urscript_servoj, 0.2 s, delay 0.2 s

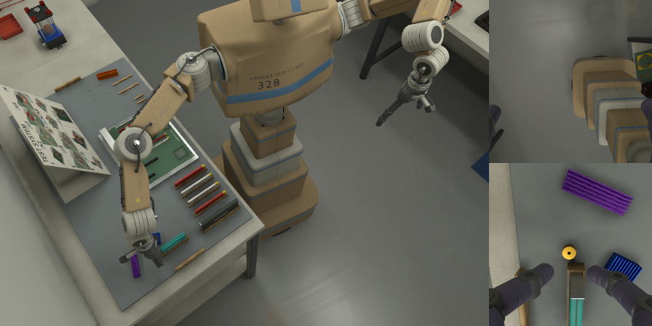R joints 94 61 -125 55 -64 19 -102, 366 -606 79, 0 1 -100, -98 -19 0, 30, tips 0 -24 146, 0 23 147. L joints 144 27 -125 104 -73 43 -111, 369 254 360, 0 0 -100, 0 -100 0, 126, tips 0 75 146, 0 -74 147. Torso joints 549. Base. Camera 813 -481 1388, -42 20 -88, 43 90 0
servoj([1.6477, 1.0607, -2.1816, 0.9680, -1.1132, 0.3360, -1.7823]) # right
rq_move(194) # right
set_thumb([0.000, -0.024, 0.146]) # right
set_index([0.000, 0.023, 0.147]) # right
servoj([2.5199, 0.4786, -2.1739, 1.8214, -1.2816, 0.7528, -1.9432]) # left
rq_move(0) # left
set_thumb([0.000, 0.075, 0.146]) # left
set_index([0.000, -0.074, 0.147]) # left
set_torso([0.549])
set_base([0.000, 0.000, 0.0000])

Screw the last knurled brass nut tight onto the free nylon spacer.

servoj([1.6149, 1.0507, -2.1497, 0.9420, -1.1121, 0.3297, -1.8100]) # right
set_thumb([0.000, -0.023, 0.146]) # right
servoj([2.5190, 0.4772, -2.1746, 1.8194, -1.2817, 0.7539, -1.9443]) # left
set_base([0.000, 0.000, 0.0006])
